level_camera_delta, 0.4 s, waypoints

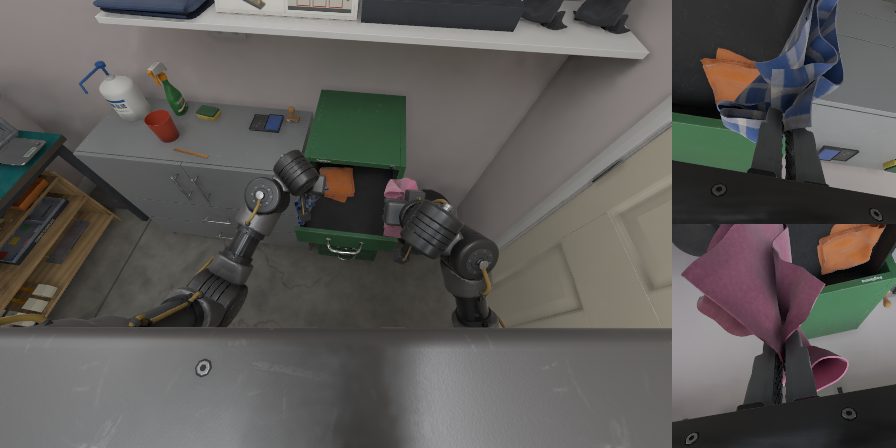R 156 504 347, 3 70 72, -100 -3 7, 5. L -83 594 458, 0 88 47, -99 -6 11, 5. Base. Head 0 60. Camera 1621, 0 87 50, 100 0 0

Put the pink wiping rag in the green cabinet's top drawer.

R500500500500500500495 L507531513490503502502 B500500500
